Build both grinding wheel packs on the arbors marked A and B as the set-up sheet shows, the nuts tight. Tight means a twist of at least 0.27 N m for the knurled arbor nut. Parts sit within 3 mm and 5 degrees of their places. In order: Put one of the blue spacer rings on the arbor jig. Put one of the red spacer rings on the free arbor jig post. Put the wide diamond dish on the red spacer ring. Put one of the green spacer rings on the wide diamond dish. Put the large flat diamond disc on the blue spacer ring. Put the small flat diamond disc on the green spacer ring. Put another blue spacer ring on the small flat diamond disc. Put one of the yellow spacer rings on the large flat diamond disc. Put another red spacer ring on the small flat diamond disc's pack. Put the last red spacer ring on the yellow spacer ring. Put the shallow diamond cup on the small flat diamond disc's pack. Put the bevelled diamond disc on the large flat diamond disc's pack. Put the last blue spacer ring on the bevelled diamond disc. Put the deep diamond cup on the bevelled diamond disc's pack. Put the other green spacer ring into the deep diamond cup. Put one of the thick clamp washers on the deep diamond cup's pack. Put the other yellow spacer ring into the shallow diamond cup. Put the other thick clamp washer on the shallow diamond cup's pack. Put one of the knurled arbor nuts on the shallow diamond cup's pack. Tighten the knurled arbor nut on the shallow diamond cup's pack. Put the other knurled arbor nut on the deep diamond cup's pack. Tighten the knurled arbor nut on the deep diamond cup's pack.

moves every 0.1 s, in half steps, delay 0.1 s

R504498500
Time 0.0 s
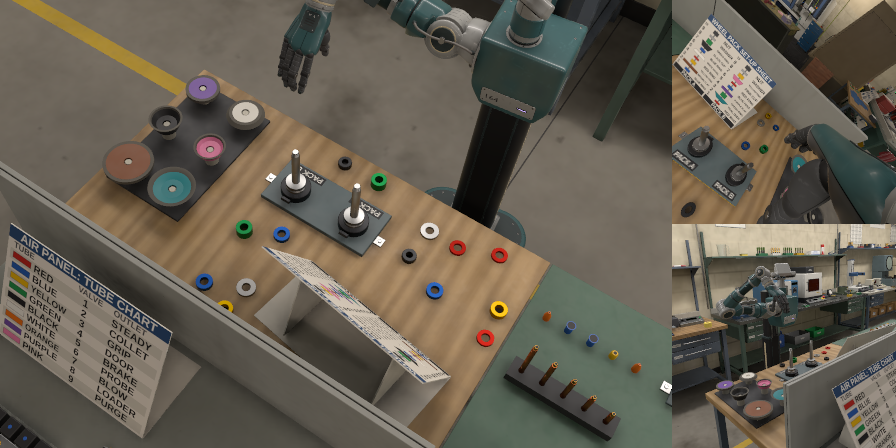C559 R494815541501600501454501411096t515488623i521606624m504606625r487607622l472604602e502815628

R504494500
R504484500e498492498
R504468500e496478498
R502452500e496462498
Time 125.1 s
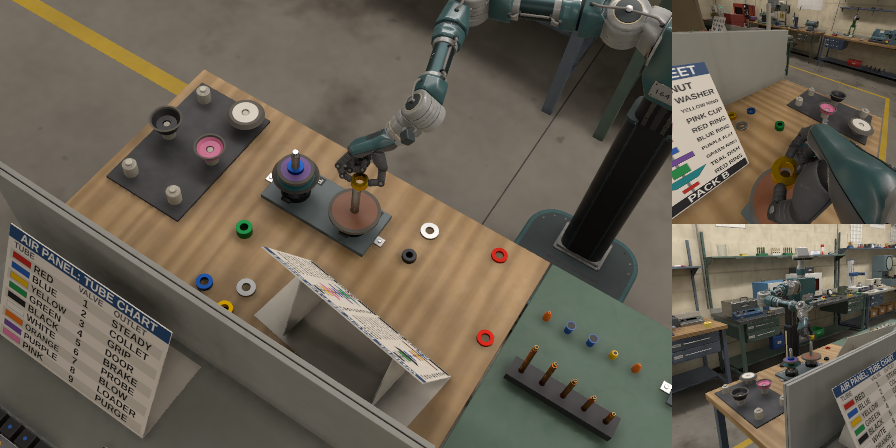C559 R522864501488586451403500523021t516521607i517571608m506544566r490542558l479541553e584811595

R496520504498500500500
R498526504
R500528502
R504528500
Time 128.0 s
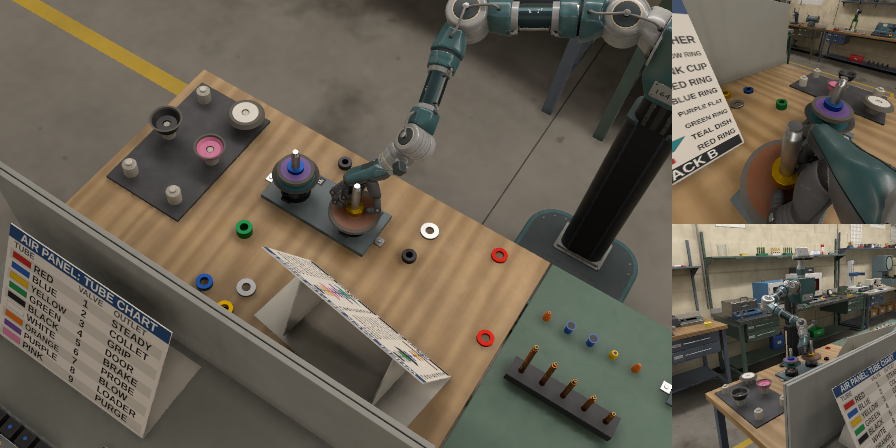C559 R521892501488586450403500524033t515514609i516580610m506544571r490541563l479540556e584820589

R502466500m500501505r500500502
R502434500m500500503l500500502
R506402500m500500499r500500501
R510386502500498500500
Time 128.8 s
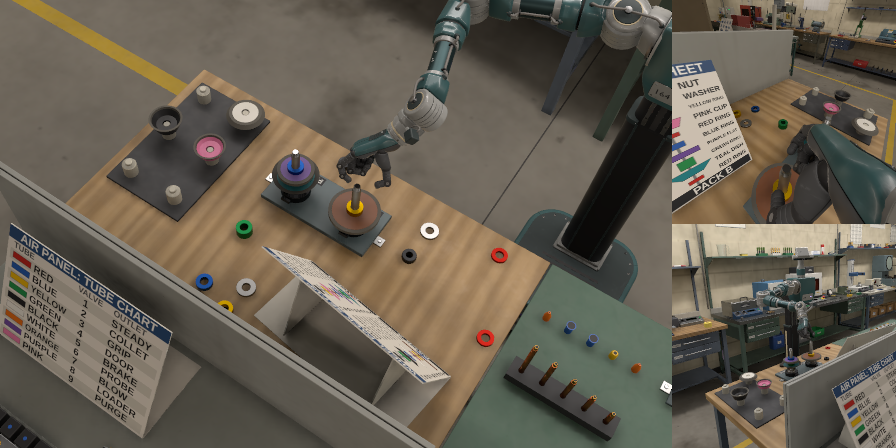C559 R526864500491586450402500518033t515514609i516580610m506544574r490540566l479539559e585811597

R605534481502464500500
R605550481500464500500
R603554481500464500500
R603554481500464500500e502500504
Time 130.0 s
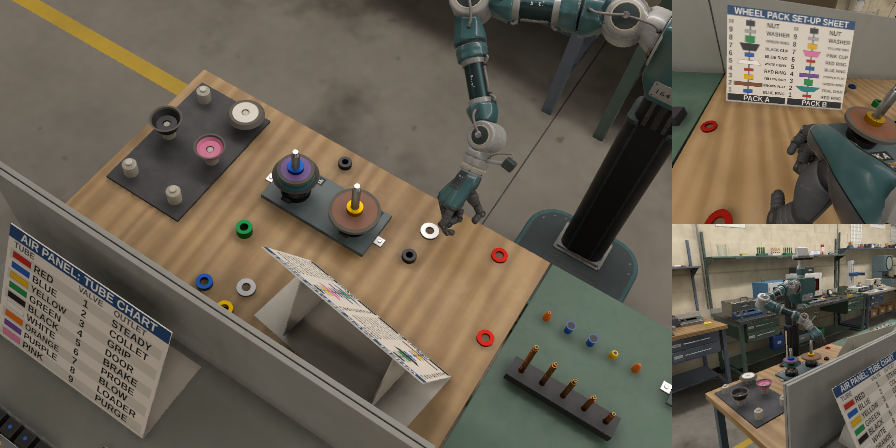C559 R588893490527586457415500447033t515514609i516580610m506544574r490540566l479539559e586817599

R597550481500466502500
R581544484500472500500e499528470
R558534490500480500500
R532522495500488500500
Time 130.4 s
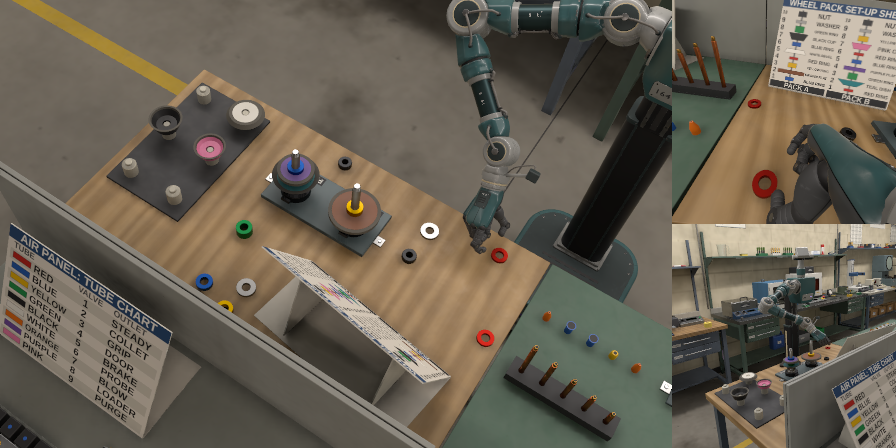C559 R606902487535586464429500430033t515514609i516580610m506544574r490540566l479539559e586824593

R516512498
hold
R502498500
hold
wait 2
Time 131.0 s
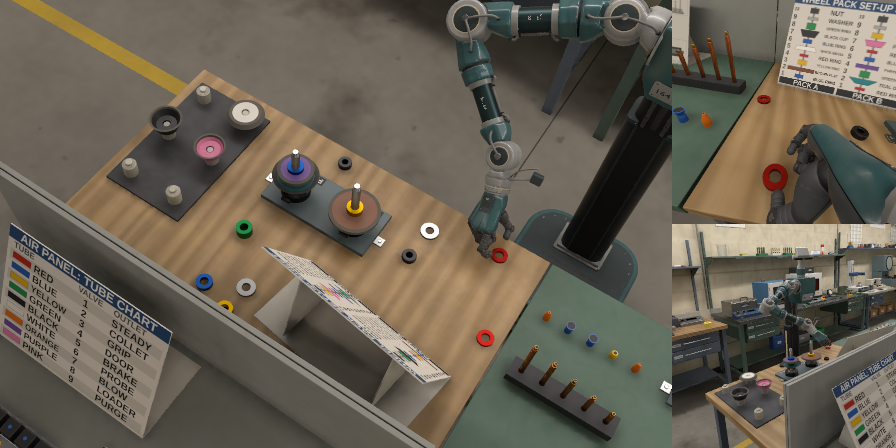C559 R608904486536586465431500427033t515514609i516580610m506544574r490540566l479539559e586826591

R510512492t501501499i500499498
R516524485
R517534483i500499499
R510532488
R506528496
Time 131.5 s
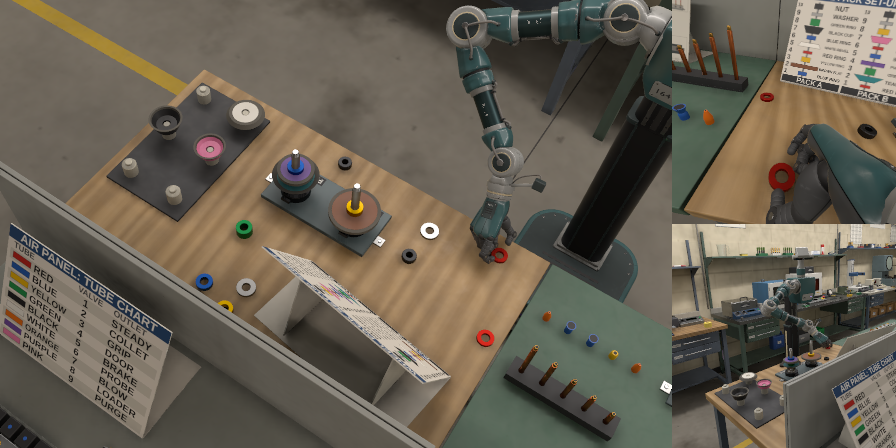C559 R610908484537586465432500427031t516515608i516579608m506544574r490540566l479539559e587830588

R504518500
R502510500
R502506500502500502500t499500501
Rt498499501
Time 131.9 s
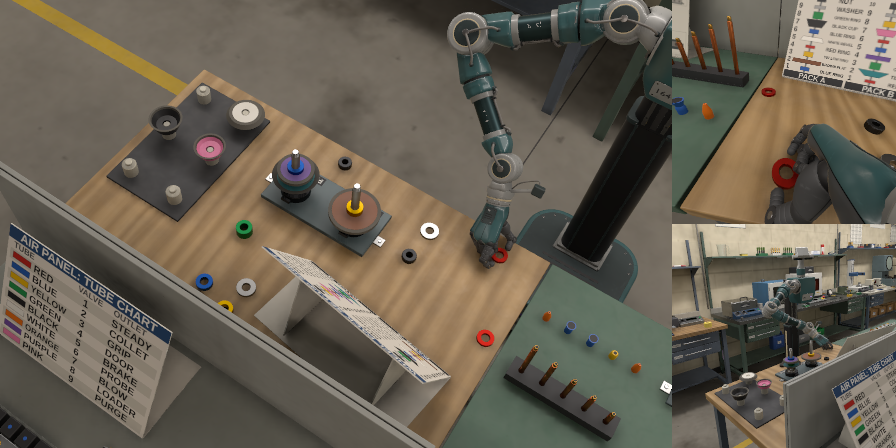C559 R611912483537586465432500427031t517515607i516579608m506544574r490540566l479539559e588833587

hold
Rt497499501i499501500
Rt499505499i500496499
hold
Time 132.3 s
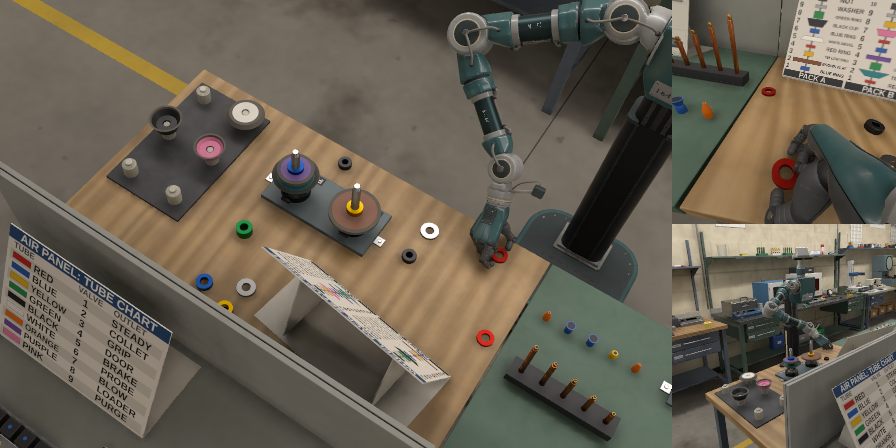C559 R611912483536587466432500427031t517515607i516579608m506544574r490540566l479539559e587832587

hold
Rt499505500i500495500
Ri501495500
Ri501495500
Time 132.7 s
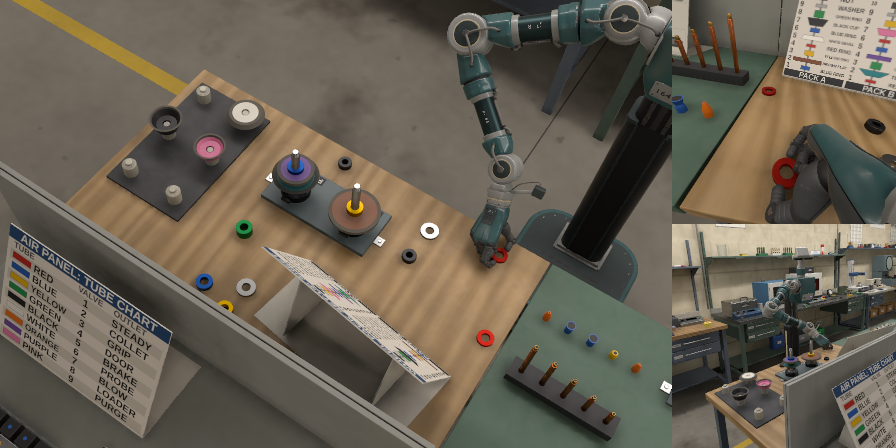C559 R611912483536587466432500427024t518519606i517573607m506544574r490540566l479539559e587832587

Rt499502500i500500501
Ri500498500
Rt498504499i500496498m500500497r500500497l500500498
Rt499506499i501494498l501500497
R496492502500502500500m500500497r500500497
R488474506500506500500t499507499i501492498m500500497r500500497l501501497
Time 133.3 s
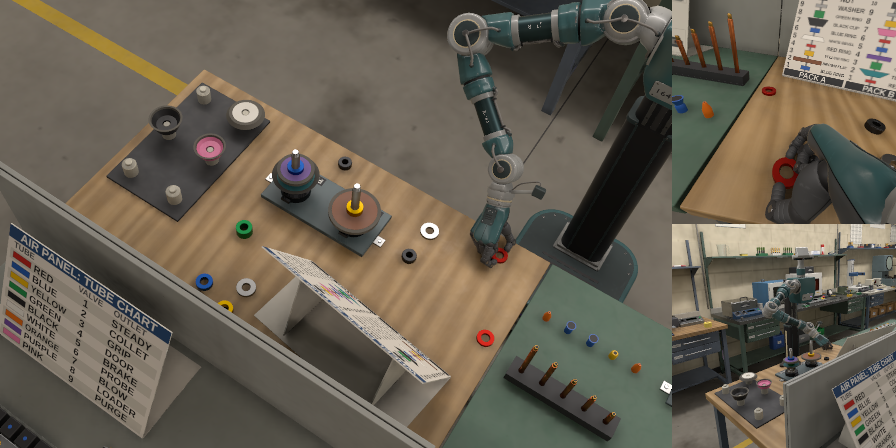C559 R611912483536587466432500427021t518521606i517570607m506544572r490540564l479539558e587833587

R466458513498512500500t499506498i501493498m500500497
R437454526498518502500t500504499i501495499m500500497r500500497l500500498
R413456533500524500500t500503499i501496499m500500497r500500497l500500498
R403456535500528500500m500500497r500501498l500501498
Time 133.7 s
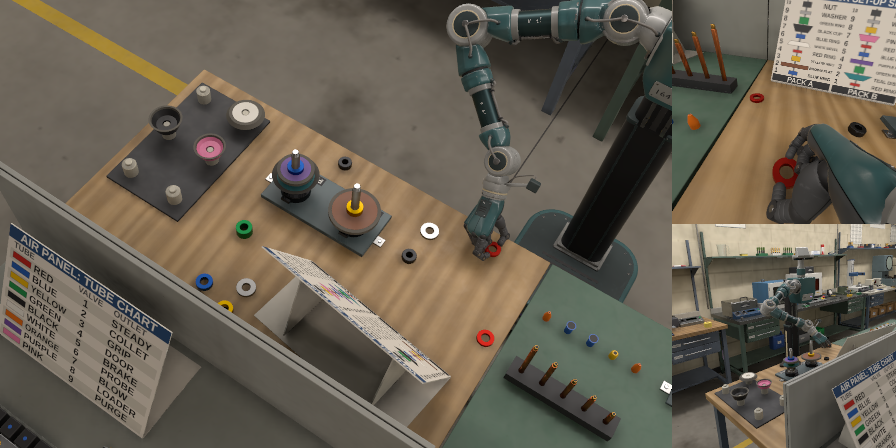C559 R604906485534587463426500432021t517521607i517570608m506544568r490540560l479540555e587828591

R401456535500530500500e499452538
R403456535500530500500e499452532
R403456535500530500500
R403458535500530500500
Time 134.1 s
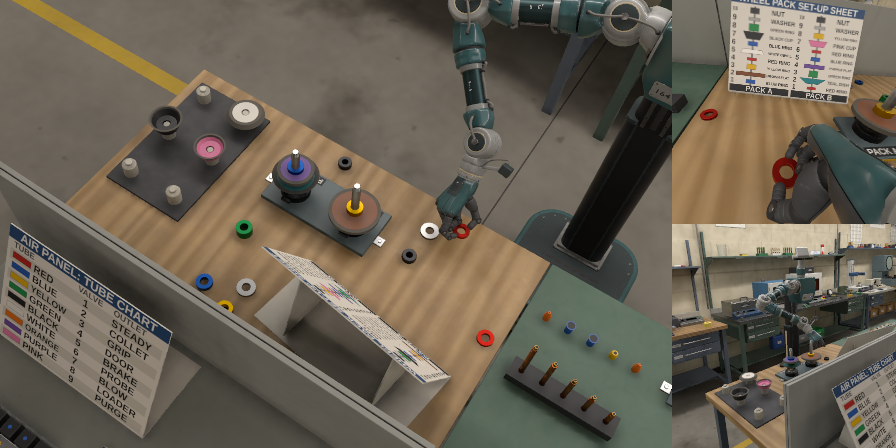C559 R583898492526587457414500448021t517521607i517571608m506544565r491541558l479541553e587819599

R403458537500528502500
R403456535500528502500
R403456535500530500500
R403456535500530500500
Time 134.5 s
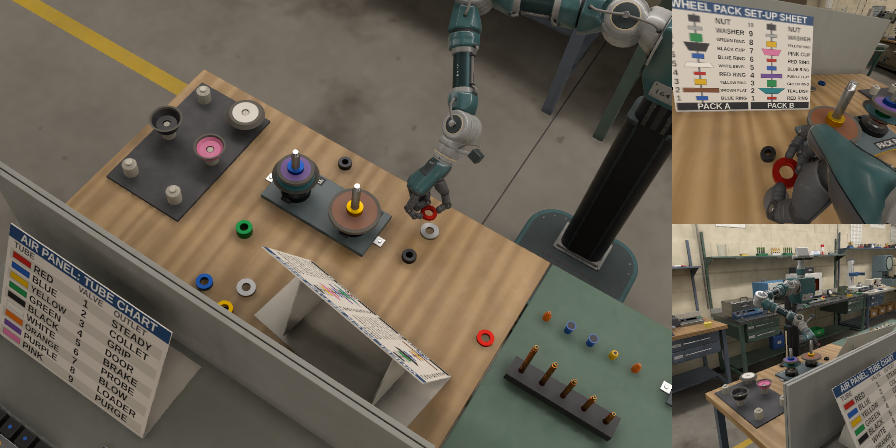C559 R563890499517587453406500466021t517521607i517571608m506544565r491541558l479541553e588812604

R403458535500530500500
R403456535500530502500
R403456535500530500500
R403456533500528500500
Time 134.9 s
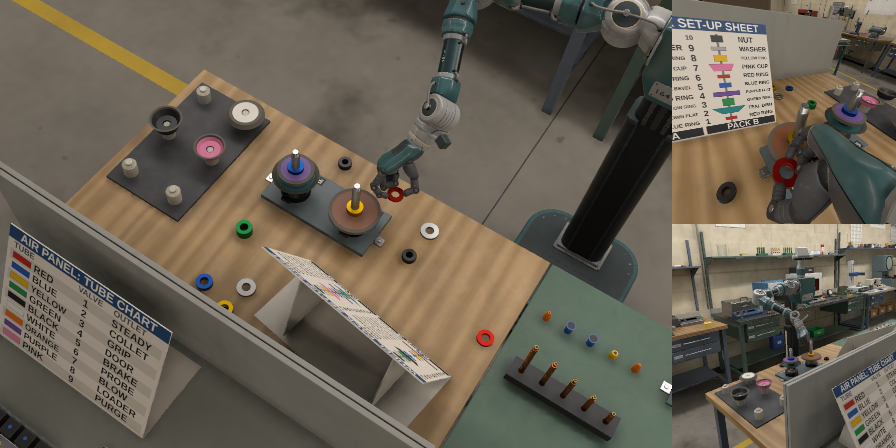C559 R542882506507587451401500487021t517521607i517571608m506544565r491541558l479541553e588809606

R405456533500528500500
R405456533500530502500
R405456535500530502500
R405456535500530500500
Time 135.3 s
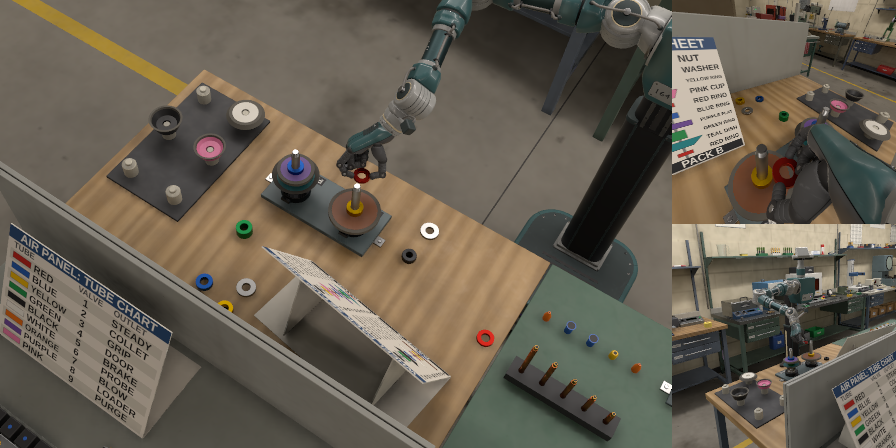C559 R522873512497587450400500506021t517521607i517571608m506544565r491541558l479541553e588809605

R405456535500530500500t501503499i500496499m500500501r499501500e487500468
R405456533500530500500
R407464531500528502500i500495498m500501500
R415480529500526500500t501505499i501494498m500501498r500501499l500501499
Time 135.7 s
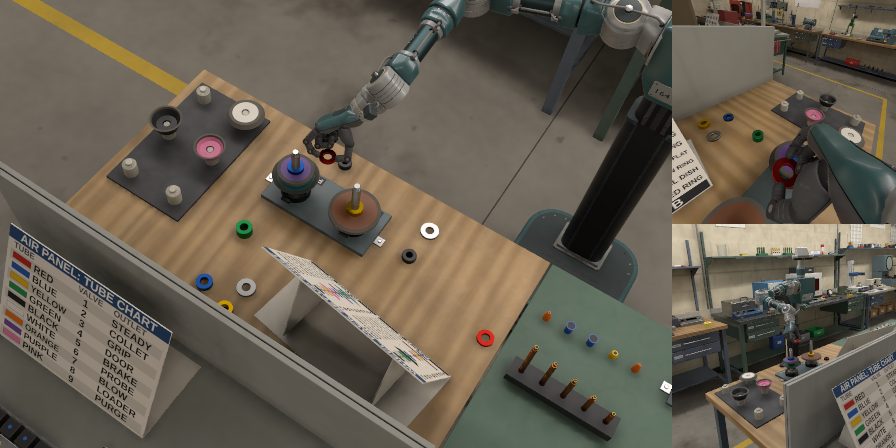C559 R501865519487587452404500527021t518521607i517571608m506544566r490542558l479541553e585809599

R435500524502522502500t500505498i501493498r500501498
R466520513t500506498m500500498
R492528504t500507498i501492498l500500499
Rt500505498i501494498m500500499r500500499
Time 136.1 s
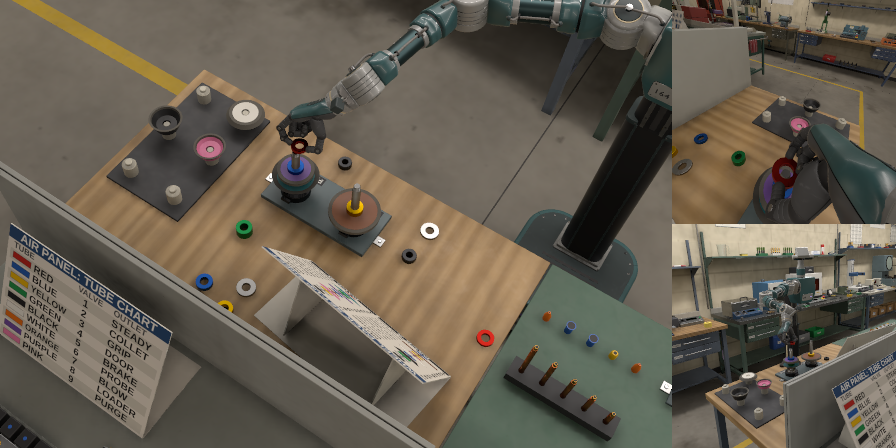C559 R487864524480587455408500540021t518521607i517570608m506545564r490543557l478542552e583812591

Rt500503499i501496499
Rm500500501r500500501l501500501
Rm500500502
Ri500496498l501499502
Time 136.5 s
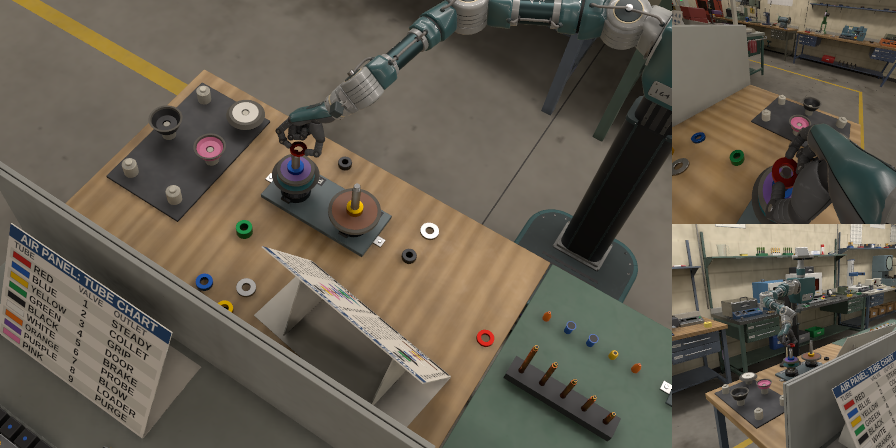C559 R487866524480587455408499540021t518521607i517571608m506545563r490543557l478542551e583812590

hold
hold
hold
hold
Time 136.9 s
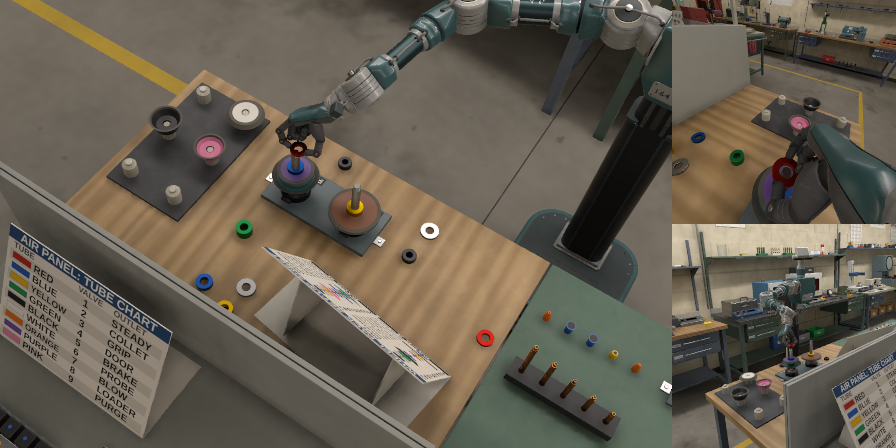C559 R487866524480587455408499540021t518521607i517571608m506545565r490543558l479541553e583813590

R498506504498500496500
R494516508498500494500m500499501r500499501
R494524506
R500526502
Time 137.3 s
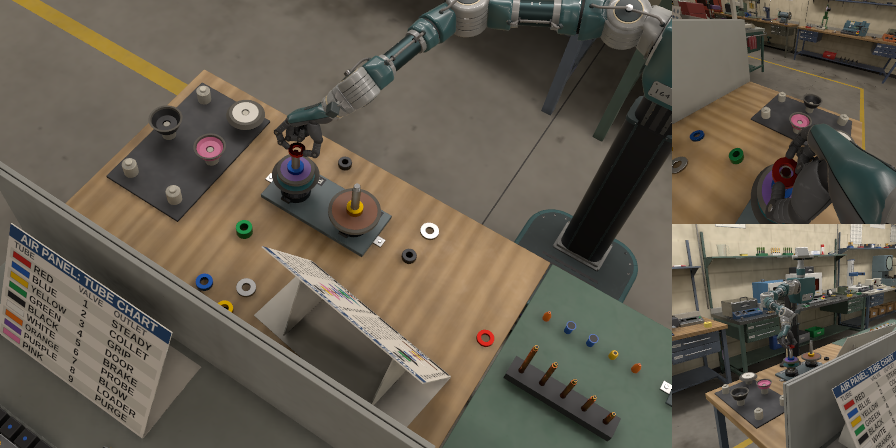C559 R486869525482587454408502540021t518521607i517571608m506544566r490542558l479541553e583813589

R504524500
R504524502
R504532502
R504542500
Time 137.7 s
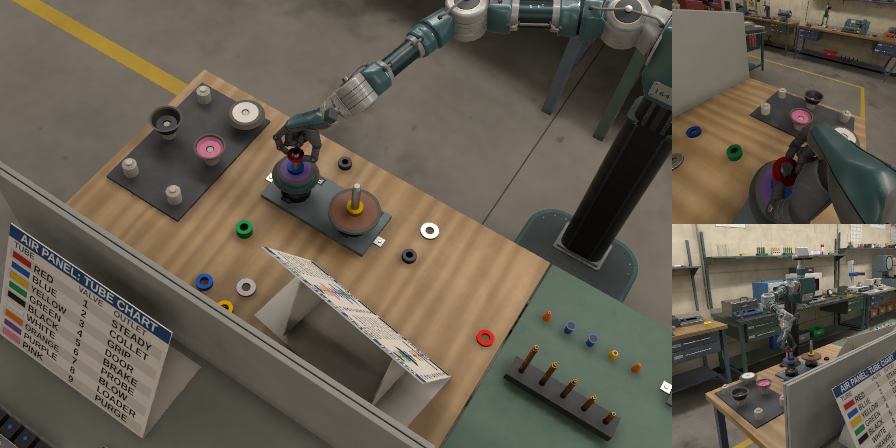C559 R485874525482587454408502540021t518522607i517571608m506544566r490542559l479541553e583815587

R504540500
R506530500
R506520500
R506512500
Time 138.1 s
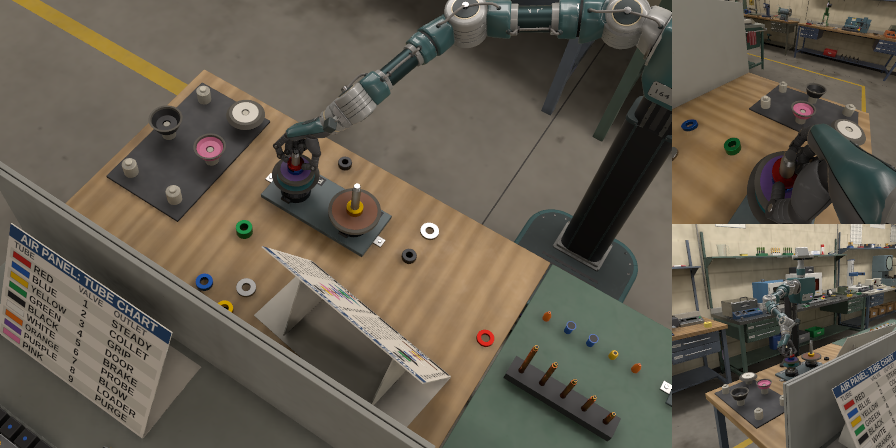C559 R485882525482587454408502540021t518522607i517571608m506544566r490542559l479541553e583818585

R504506500
Rt499503499
Ri500495499m500501499r500500499
Rt499504498i500494499m500501498r500501498l500501499
